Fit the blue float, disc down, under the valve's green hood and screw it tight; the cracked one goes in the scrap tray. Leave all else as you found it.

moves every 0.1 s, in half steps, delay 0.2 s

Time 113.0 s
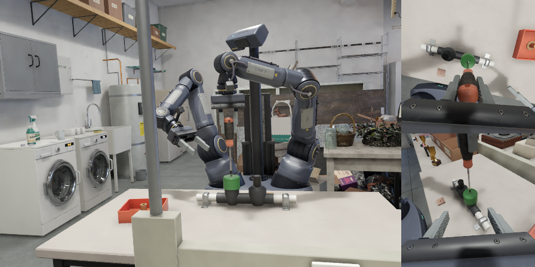C505 R498547549566553447437500422077e490477641 L523529526500600500403500525032e595492549

L501504503502568501500
L502504501502528501500
hold
L501504503500502500500
L501502503500500500500
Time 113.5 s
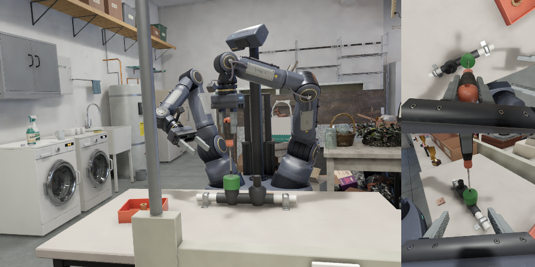C505 R498547549566553447437500422077e490477641 L523529526500600500428500569032e595494546

L502498501500492500500
L504492500500478500500
L504492500500442500500
L506494501499406502500
L504496500500384500500
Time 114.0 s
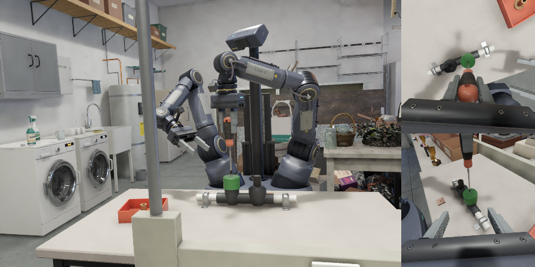C505 R498547549566553447437501422077e490477641 L523529526500600500417500555032e594493548

L506496501500382500500e500490515
L505498503500382500500
L507500503500382500500
L505498503500380500500
L505498504500382500500
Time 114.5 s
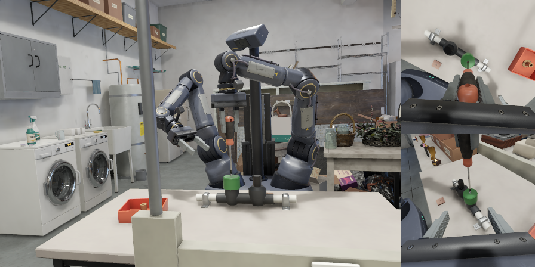C505 R498547549566553447437500422077e490477641 L524529526500600500410500457032e595489552

L505498504500380500500
L505498504500380500500
L504498506500382500500
L504498506500380500500
L502498505500380500500
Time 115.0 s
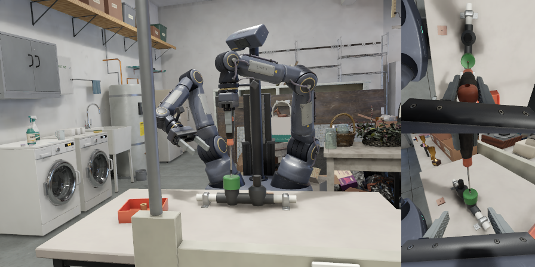C505 R498547549566553447437500422077e490477641 L524529526500600500492500400032e594486558

L500498504500378500500
L500498504500384500500
L500498504500384500500e494494513
L500498504500380500500
L498498504500380500500
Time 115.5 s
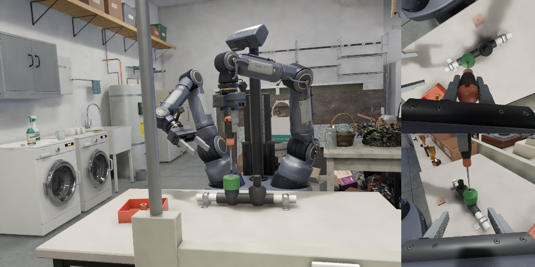C505 R498547549566553447437500422077e490477641 L524528527500600500582500443032e592483563

L498498504500380500500
L499498502500380500500
L500498500500380500500
L498500499499388502500
L500504500499420502500
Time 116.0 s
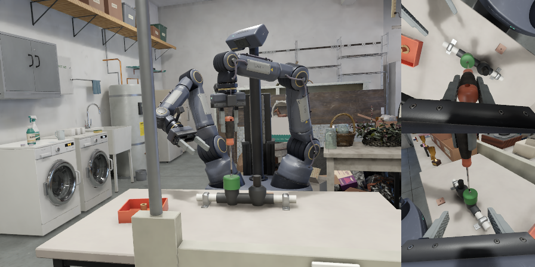C505 R498547549566553447437501422077e490477641 L523528527500600501590499543032e589482567

L501508503
L503506503500530500500
L505504504501584498500
L505504503501614498500
L508504502500620500500
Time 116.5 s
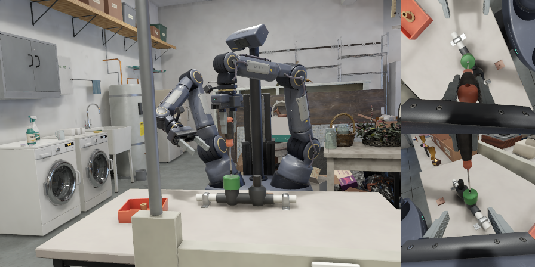C505 R498547549566553447437500422077e490477641 L523529527500600500586500551032e589482568

L508504502500620500500
L506504501500622500500
L505504498501622498500
L505504498501620498500
L505504498500622500500e513512473
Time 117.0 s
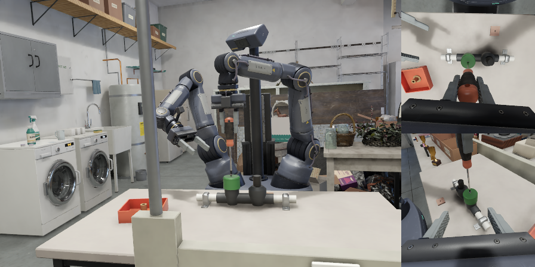C505 R498547549566553447437500422077e490477641 L524530527500600500588500452032e592483563

L505504498500622500500
L505504498500622500500
L503504497500620500500
L502504496500620500500
L502504496500622500500
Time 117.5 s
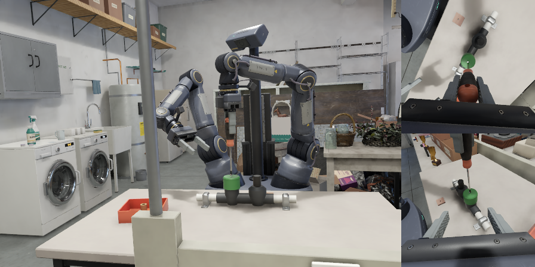C505 R498547549566553447437500422077e490477641 L524530527500600500503500400032e595486558

L501504498498622499500
L501504498498622499500
L498504499500624500500
L499504497500622500500
L500504500500622500500e501520474
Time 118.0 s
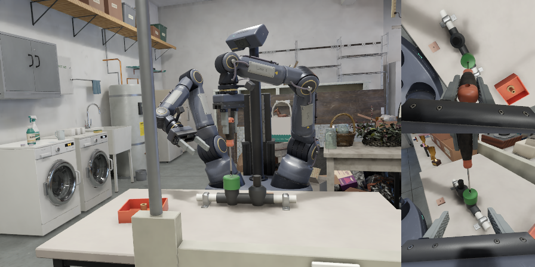C505 R498547549566553447437500422077e490477641 L524530526500600500415500448032e595489553

L499504502500622500500
L499504502500622500500
L499504502500612500500
L501504503500576500500
L502504501
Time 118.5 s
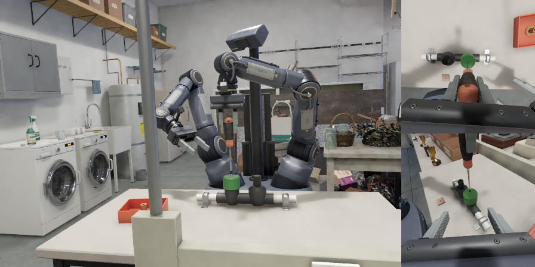C505 R498547549566553447437500422077e490477641 L523530526500600500412500547032e595493548

hold
hold
L502498501500494500500
L504492500500480500500
L504492500500442500500
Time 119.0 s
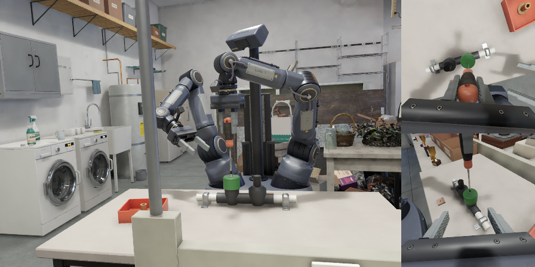C505 R498547549566553447437500422077e490477641 L523530526500600500418500557032e595493547

L506494501499406502500
L505496503499388502500
L506498501500384500500
L506498501500382500500e499490513
L505498503500380500500
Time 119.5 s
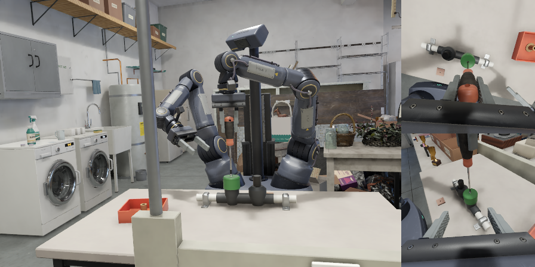C505 R498547549566553447437500422077e490477641 L523529526500600500401500484032e595490551

L506498505500382500500
L505498504500380500500
L505498504500380500500
L504498506500380500500
L504498506500382500500
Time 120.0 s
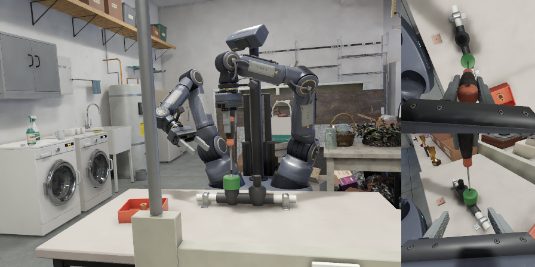C505 R498547549566553447437500422077e490477641 L524529526500600500465500406032e595487556

L502498505500380500500
L502498505500382500500
L500498504500380500500
L499498506500380500500
L500498504500380500500
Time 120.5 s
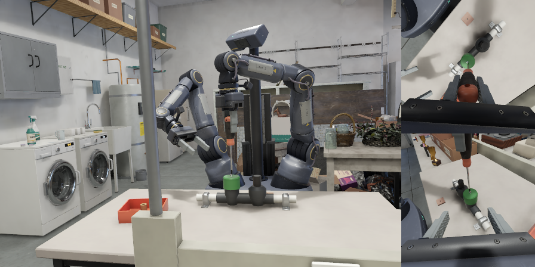C505 R498547549566553447437500422077e490477641 L524529527501600500563500422032e593484561

L498498504499380502500
L499498502499380502500
L499498502500382500500e491496511
L499498502500382500500
L497500501500382500500
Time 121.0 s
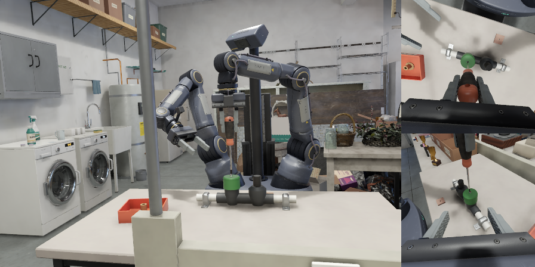C505 R498547549566553447437500422077e490477641 L523529527500600500599500517032e590482566

L498500499500388500500
L500504500500420500500
L502508501
L504506502500530500500
L505504504500584500500
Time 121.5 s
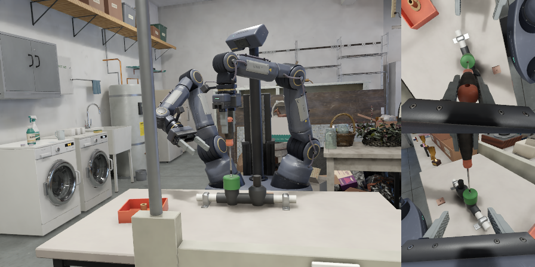C505 R498547549566553447437501422077e490477641 L522530527500600500559500581032e588481569

L507504503500616500500
L507504503500622500500
L508504502501620498500
L506504501501622498500
L507504499501620498500
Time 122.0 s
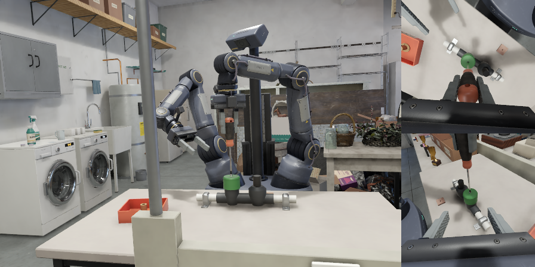C505 R498547549566553447437500422077e490477641 L523530528500600500600500505032e591482566

L507504499501622498500
L507504499500620500500
L505504498500622500500
L505504498501624498500
L503504497499624497500e507514470
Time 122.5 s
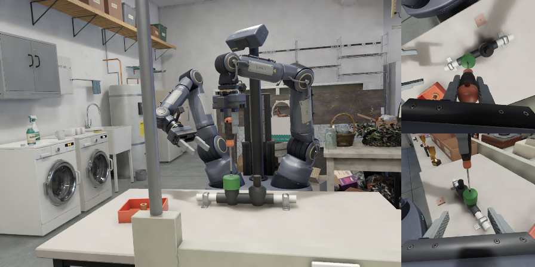C505 R498547549566553447437500422077e490477641 L524530527500600500555500417032e594484561

L503504497500620500500
L503504497500622500500
L502504496500622500500
L501504498498622499500
L501504498500620500500
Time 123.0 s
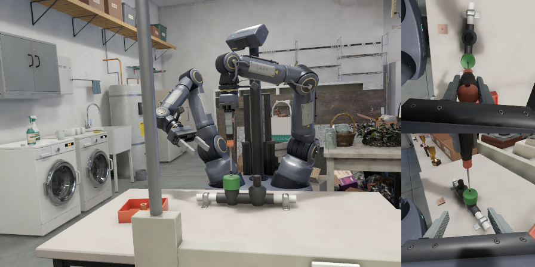C505 R498547549566553447437500422077e490477641 L524530526500600500454500411032e595487555

L501504498500620500500
L498504499500622500500
L498504499500620500500
L499504502500620500500
L499504502500614500500
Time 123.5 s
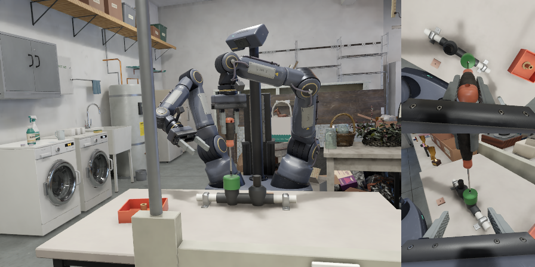C505 R498547549566553447437500422077e490477641 L523530526500600500400500504032e595491550

L501504503500576500500
L502504501500532500500
hold
hold
hold
